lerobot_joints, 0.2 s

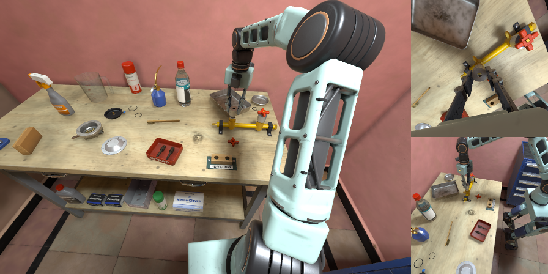R joints 25 36 30 78 -18 70 -143, 592 -57 133, 0 0 -100, -50 -86 0, 36. Torso joints 354. Camera 0 128 591, 68 -6 -73, -9 -100 0
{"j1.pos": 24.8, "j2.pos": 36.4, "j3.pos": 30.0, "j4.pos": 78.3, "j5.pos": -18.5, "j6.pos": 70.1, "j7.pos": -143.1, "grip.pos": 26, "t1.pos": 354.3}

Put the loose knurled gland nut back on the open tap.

{"j1.pos": 24.8, "j2.pos": 36.8, "j3.pos": 29.8, "j4.pos": 79.2, "j5.pos": -18.7, "j6.pos": 68.8, "j7.pos": -142.9, "grip.pos": 19, "t1.pos": 354.3}
